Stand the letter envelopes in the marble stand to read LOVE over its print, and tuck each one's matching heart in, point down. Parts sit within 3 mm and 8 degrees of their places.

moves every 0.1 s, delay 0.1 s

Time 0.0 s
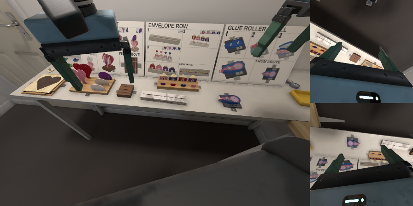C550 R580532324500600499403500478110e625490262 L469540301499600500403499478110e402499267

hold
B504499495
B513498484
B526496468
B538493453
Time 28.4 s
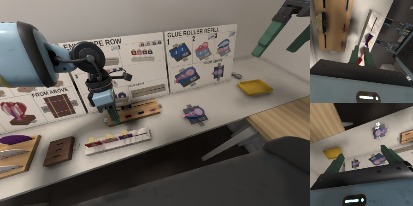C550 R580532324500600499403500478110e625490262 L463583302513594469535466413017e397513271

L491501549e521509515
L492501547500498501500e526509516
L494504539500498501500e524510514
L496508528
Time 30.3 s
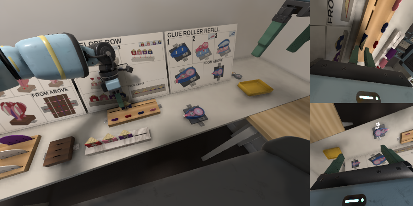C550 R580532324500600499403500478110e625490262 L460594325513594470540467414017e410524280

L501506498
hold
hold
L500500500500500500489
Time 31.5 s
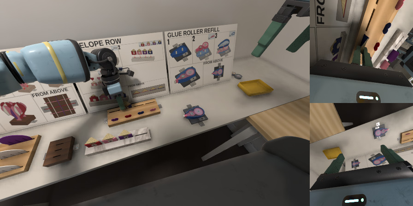C550 R580532324500600499403500478110e625490262 L461597324514594470540467414007e410526280

L500484500
L500473499
L502467497
L507470489500501500500
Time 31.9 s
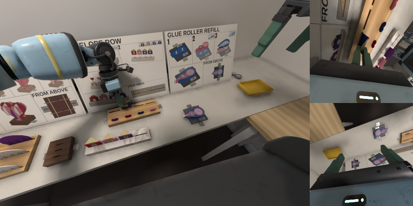C550 R580532324500600499403500478110e625490262 L461589324514594470540467414007e409521279

L512479480e496481493
L518489469499502500500
L523496462
L525500459499502499500
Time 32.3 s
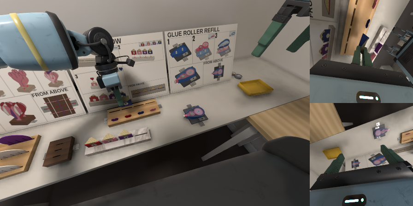C550 R580532324500600499403500478110e625490262 L465581316513594469538467414007e407515277

L525500459500502499500
L524501461500502500500e502489497
L522504464499502500500
L516513474
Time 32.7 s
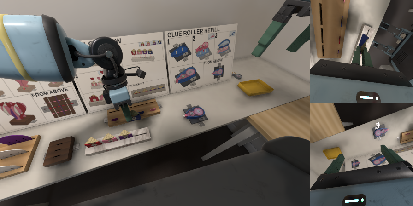C550 R580532324500600499403500478110e625490262 L477581297512594469535467413007e407510275

L509521485
L504521493
L501517498
L500510500
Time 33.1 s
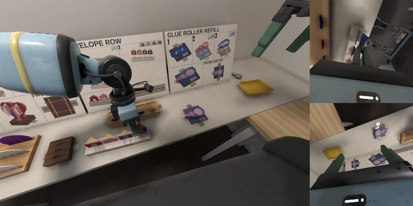C550 R580532324500600499403500478110e625490262 L481588291512594468535466413007e408513276

hold
hold
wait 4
L500501501
L499502502
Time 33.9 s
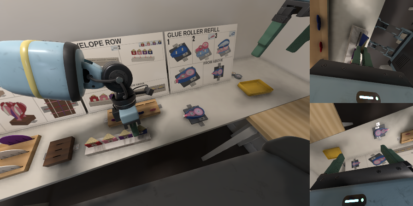C550 R580532324500600499403500478110e625490262 L481591291512594468535466413007e408515277

L499504503500501499500
L499504503
L499504502
L500505500
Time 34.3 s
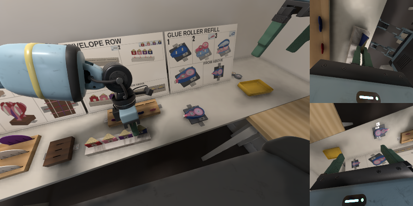C550 R580532324500600499403500478110e625490262 L480592292513594468533465412007e408516277

L501505499
L500505499
L500505500
L500504500
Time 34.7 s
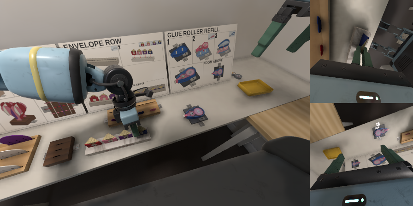C550 R580532324500600499403500478110e625490262 L480594292513594468534466412007e408517278

L500502500500500500510
L500500500
hold
hold
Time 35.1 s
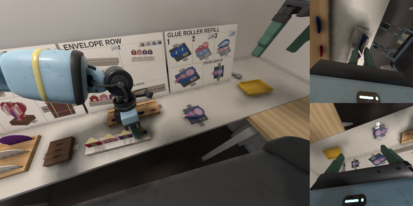C550 R580532324500600499403500478110e625490262 L481595292513594468534465412017e408518278

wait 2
L499493503
L497484506e500490497
L495476510501500501500
L494473513503500501495
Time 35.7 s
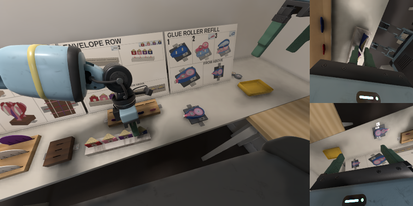C550 R580532324500600499403500478110e625490262 L480592293513594468534465412017e408516277

L490481520507501503500
L485492526512502504500
L483500529514503505500
L483505529515503506500
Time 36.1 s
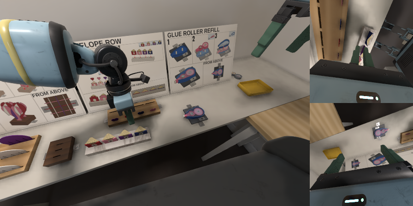C550 R580532324500600499403500478110e625490262 L476584301509597478533476409012e407510275

L485512526514503506500e503494499
L488518522512502505500e504498501
L493520513507501502500e501504502
L497518505
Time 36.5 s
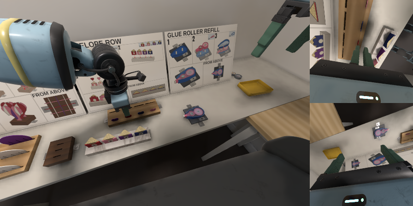C550 R580532324500600499403500478110e625490262 L469589313501600497531497405012e408508274

L499510501501500500500
hold
hold
hold
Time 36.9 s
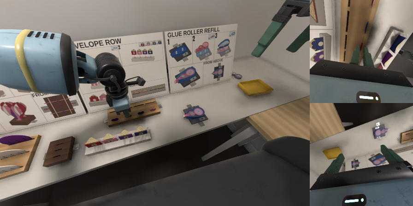C550 R580532324500600499403500478110e625490262 L468593314500600500530500405012e408510275

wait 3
L500503500
L500506500
L500507501500500501500
L500506501
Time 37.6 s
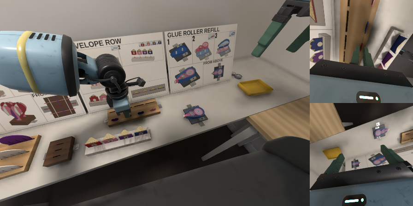C550 R580532324500600499403500478110e625490262 L468595314500600500530500405012e408511276

L501504500
hold
L500500500
L500500500500500500488
hold
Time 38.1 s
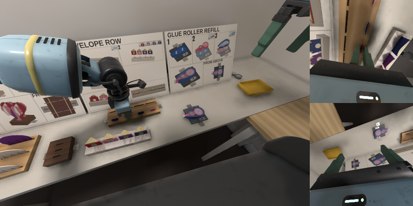C550 R580532324500600499403500478110e625490262 L469596314499600500530500405012e408512276

hold
hold
hold
hold
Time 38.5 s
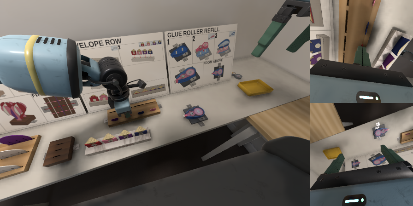C550 R580532324500600499403500478110e625490262 L469596314499600500530500405001e409512276

L500491500
L499481500
L497470497
L495464493500501500500
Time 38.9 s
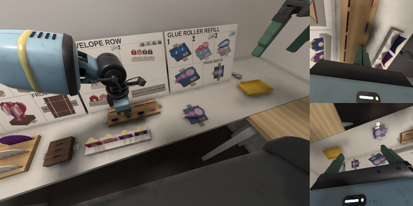C550 R580532324500600499403500478110e625490262 L468592314499600500530500405001e408510275

L487468483e484480482
L478479473500501500500e475484477
L471490465500502500500
L468497461499502500500e458506472
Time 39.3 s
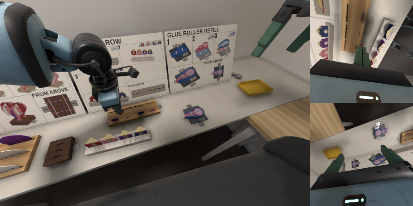C550 R580532324500600499403500478110e625490262 L461579305499600501529501404001e396502265

L467500460499502500500e456513470
L467501460499502500500e458519469
L472503466500502500500e465517471
L478507473e475512476
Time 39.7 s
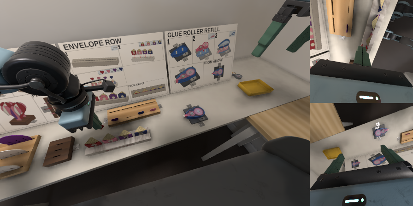C550 R580532324500600499403500478110e625490262 L449579290500600500526500403001e383506255

L487512484499501500500
L494515493
L498510498
hold
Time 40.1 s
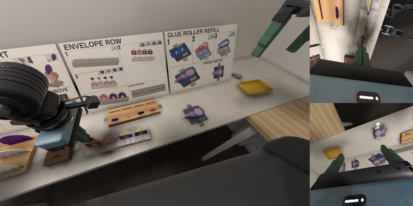C550 R580532324500600499403500478110e625490262 L443583282501600500524500403001e375511248

hold
hold
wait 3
L501502501
L502504501500500501500
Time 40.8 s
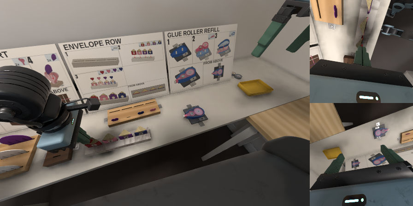C550 R580532324500600499403500478110e625490262 L443584282500600500524500403001e375512248

L501505501
L500505502
L499505503
L500505502
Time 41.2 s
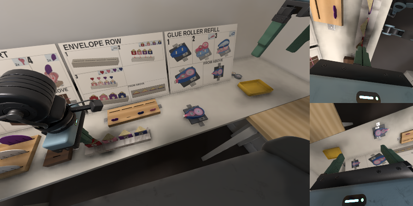C550 R580532324500600499403500478110e625490262 L443587283499600500524500403001e376513250

L500505500
L500505500
L500505499
L501504499
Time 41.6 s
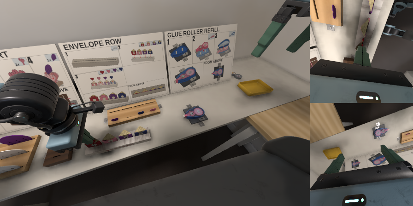C550 R580532324500600499403500478110e625490262 L443588283499600499524500403001e376514250

L501503499
hold
L500500499500500500510
L500500500500500500507
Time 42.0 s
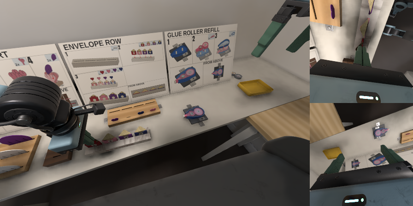C550 R580532324500600499403500478110e625490262 L443589283499600500525500403001e376514251

hold
hold
hold
hold
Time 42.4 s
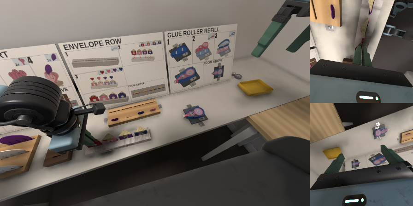C550 R580532324500600499403500478110e625490262 L443589283499600500525500403005e376514251

L500492500
L501484501500500500507
L508484506e507487503
L516489512
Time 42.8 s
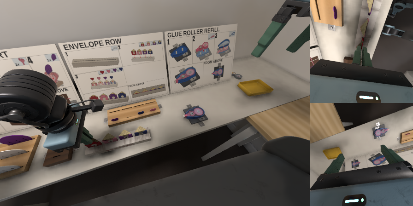C550 R580532324500600499403500478110e625490262 L444585283500600500525500403012e376513250

L527495520500499500500
L536500527
L541502530500499500500
L542502531e540499533
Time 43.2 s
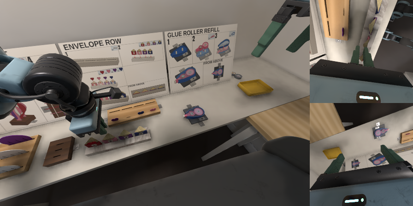C550 R580532324501600499403500478110e625490262 L456584293499600500525500403012e386509260

L542501532500499499500e541499529
L542502532500498499500
L542502532
L541502531501499500500
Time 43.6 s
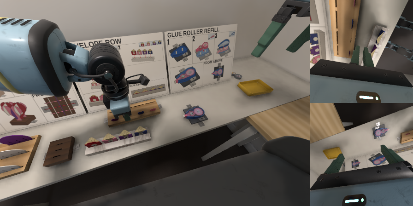C550 R580532324501600499403500478110e625490262 L477585308500600499528499404012e409511276

L541502531501498500500
L539503530
L532509525501499499500
L523516518
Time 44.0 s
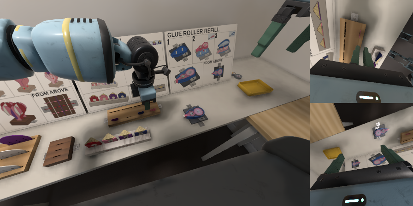C550 R580532324500600499403500478110e625490262 L493587320500600499530499405012e427516283

L511519510
L504518504
L500511501
hold
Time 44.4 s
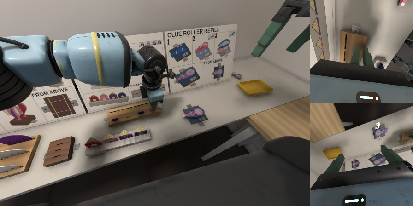C550 R580532324500600499403500478110e625490262 L496593323500600500530500405012e431520285

hold
hold
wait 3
L500503500
L500506501e504500501
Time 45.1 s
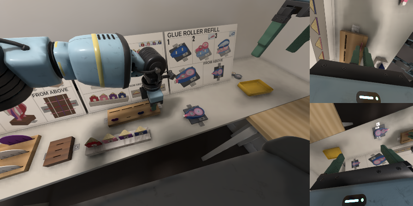C550 R580532324500600499403500478110e625490262 L496594323500600500530500405012e431521285

L500507501
L500505500500499501500
hold
L500501500
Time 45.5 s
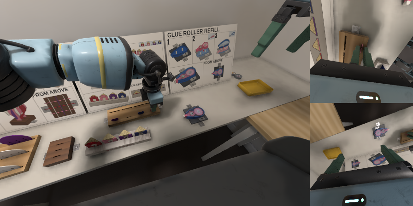C550 R580532324500600499403500478110e625490262 L496596323499600500531500405012e432521285

hold
L500500500500500500488
L500500500
hold
hold
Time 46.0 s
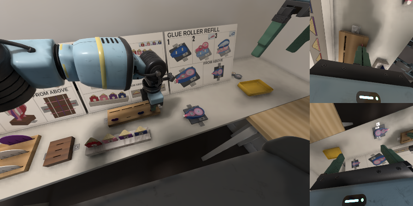C550 R580532324500600499403500478110e625490262 L496596323499600500531500405001e432521285

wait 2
L500491500
L499481500
L497469497500501500500
L494464493
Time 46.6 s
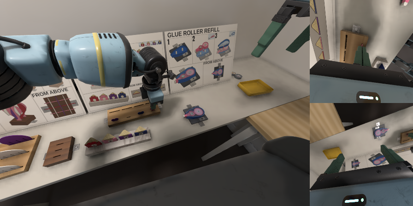C550 R580532324500600499403500478110e625490262 L496592323499600500531500405001e432519285

L484469485
L474480475499501500500
L466490468
L462497464500502500500e456488481
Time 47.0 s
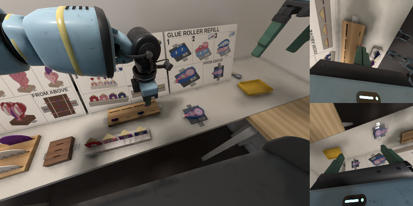C550 R580532324500600499403500478110e625490262 L489580317499600500529500404001e423511281

L461500463500502500500e455490478
L461501462499502500500e456493476
L461501462e457496474
L461502463499502500500e459498472
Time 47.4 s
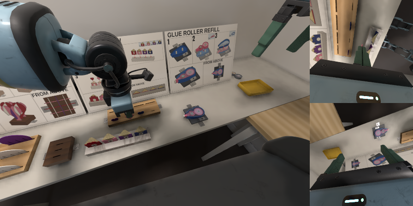C550 R580532324500600499403500478110e625490262 L473578301500600500527500404001e404507272

L466504469
L474507475500501500500
L484512485
L493514494
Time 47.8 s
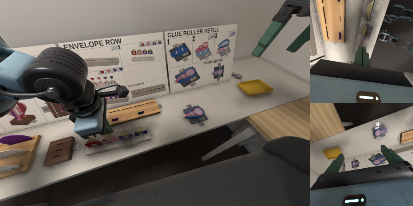C550 R580532324500600499403500478110e625490262 L459580287500600500525500403001e388507261

L498510498
hold
hold
L500500500
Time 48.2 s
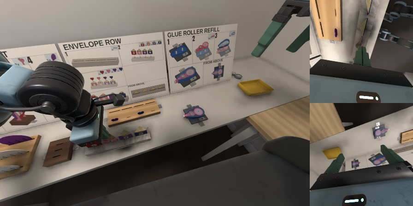C550 R580532324500600499403500478110e625490262 L457584286500600500525500403001e386509260

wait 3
L500501500
L499503501499500501500
L499505502
L499506503
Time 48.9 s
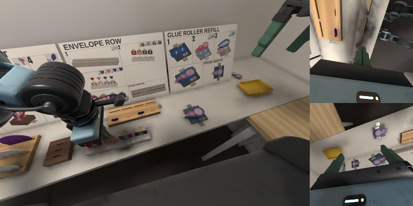C550 R580532324500600499403500478110e625490262 L457585286500600500525500403001e387510261

L499506502
L500505501
L500505500
L500505500
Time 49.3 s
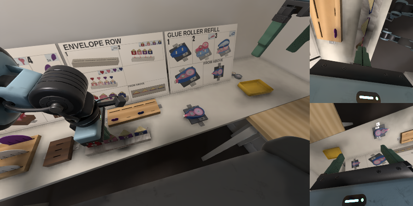C550 R580532324500600499403500478110e625490262 L457587287499600499525499403001e387511262

L500505499
L501504499
L501503499
hold
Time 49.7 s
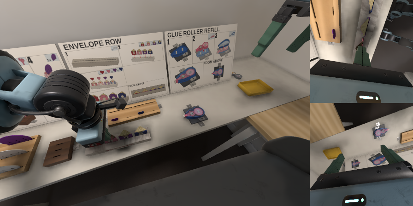C550 R580532324500600499403500478110e625490262 L457589286499600499525499403001e387512262

L500500500500501500510
L500500500500501500507
hold
hold
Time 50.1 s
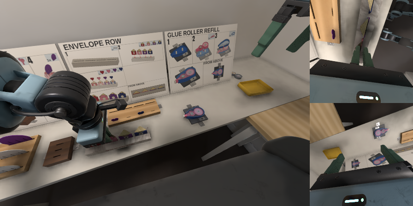C550 R580532324500600499403500478110e625490262 L457589286499600499524499403007e387512263

hold
hold
L500491500
L500483502500499500507
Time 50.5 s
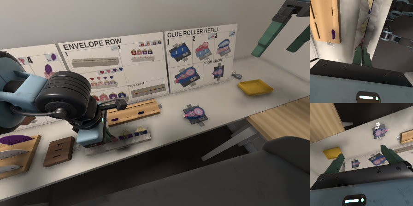C550 R580532324500600499403500478110e625490262 L457589286499600499524499403005e387512263

L499484511e501491497
L498491523500498500500e504496502
L497498537500497500500e507502508
L496504546500497499500e510509513
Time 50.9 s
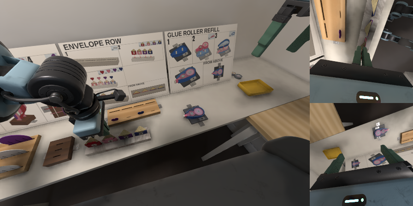C550 R580532324500600499403500478110e625490262 L456583291499600499525500403005e388509262

L496512542501497500500e511511514
L497518532501498500500e511511513
L498520518e506511509
L499518507501499500500
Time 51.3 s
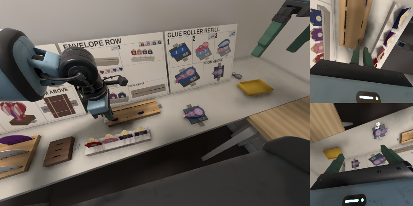C550 R580532324500600499403500478110e625490262 L455588308500600499529499404012e392514267

L500512502
hold
hold
hold
